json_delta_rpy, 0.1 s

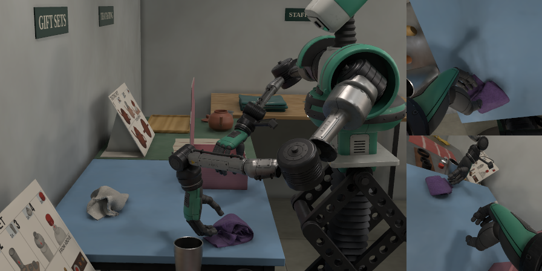R 342 -107 117, 10 12 -99, 70 70 16, 37, tips 15 21 124, 21 73 125, 4 73 125, -12 74 122, -28 75 109. L 390 167 56, -75 -33 -57, -51 -24 82, 34, tips 15 -23 124, 21 -71 125, 4 -71 125, -13 -72 122, -28 -74 109. Base. Camera 408 1597 644, 1 -97 -23, -100 -2 2

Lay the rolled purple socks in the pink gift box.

{"left": {"position": {"x": 3.4, "y": 1.6, "z": 5.8}, "rotation": {"roll": 1.5, "pitch": -3.8, "yaw": -0.1}, "grip": 0.38}}
